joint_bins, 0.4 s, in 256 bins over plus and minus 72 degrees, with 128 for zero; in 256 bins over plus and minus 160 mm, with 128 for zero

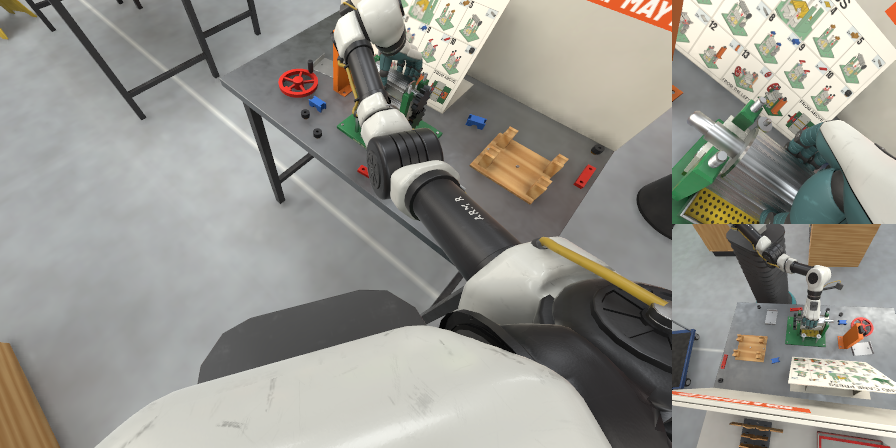R joints 60 1 43 -29 -83 54, 671 -327 150, -6 1 -100, 54 -84 -4, 49, tips 15 15 124, 21 79 126, 4 80 126, -12 81 122, -27 81 109. Torso joints 356. Base. Camera 72 -20 638, 44 -12 -89, -25 -97 1

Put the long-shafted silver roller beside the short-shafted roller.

128 128 127 128 128 128 210 128 117 128 128 138 128 128 138 128 128 134 128 128 136 128 128 128 128 128
